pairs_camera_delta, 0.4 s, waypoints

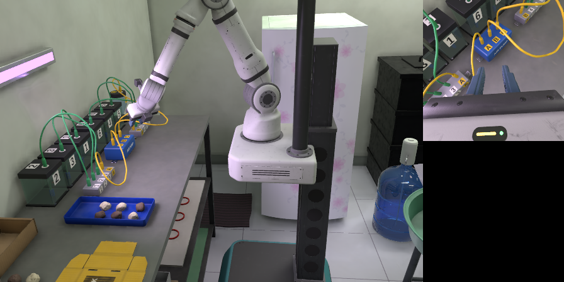R -290 -74 1474, -41 44 80, 78 -28 55, 31. Base. Camera 1518, -5 -91 -41

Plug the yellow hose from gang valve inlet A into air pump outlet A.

position x=+49 y=-22 z=-46 rotation rx=+0.0 ry=+0.3 rz=-0.2 grip=+29 | base forward=+0 left=+0 turn_left=+0.0
